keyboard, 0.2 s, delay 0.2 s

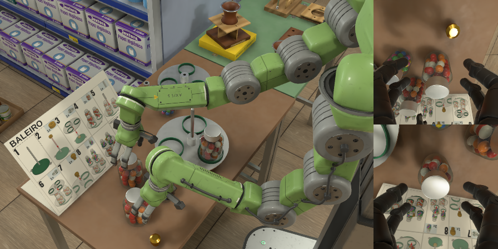R -189 1042 843, -16 98 6, -36 0 -93, 88, tips 19 -52 147, 18 52 147, -18 52 147, -18 -52 147. L -98 1059 659, -18 97 15, -64 0 -77, 87, tips 19 51 146, 18 -52 146, -18 -52 147, -18 52 147. Base. Camera 1197, 0 73 68, 100 0 0

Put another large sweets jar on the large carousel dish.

R> d1 f17 x23 thumb 0 6 0 index 0 -6 0 middle 0 -6 0 ring 0 6 0
